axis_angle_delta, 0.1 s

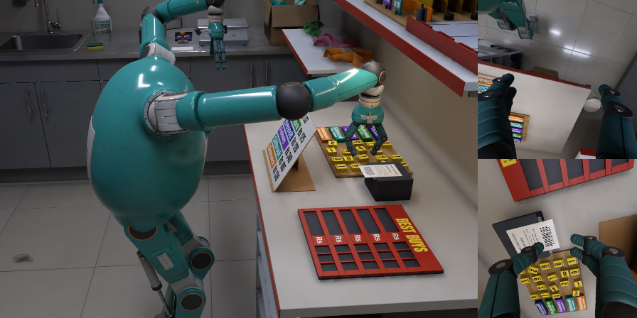R 585 -280 153, 0 0 -100, -94 35 0, 41, tips 0 -30 145, 12 28 147, -12 28 147. L 268 365 272, -1 0 -100, -3 100 0, 126, tips 0 75 145, 12 -74 147, -12 -74 147. Base. Camera -95 -1508 822, 21 86 -46, 97 -24 -1

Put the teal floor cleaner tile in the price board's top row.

right position: 0.0 0.0 0.0; gripper: 4.2; thumb: 0.0 -0.1 -0.1; index: 0.0 0.0 0.0; middle: 0.0 0.0 0.0
left position: 0.0 0.0 0.0; rotation: 0.18 -0.27 0.95 0.1
base: 3.1 3.4 1.8
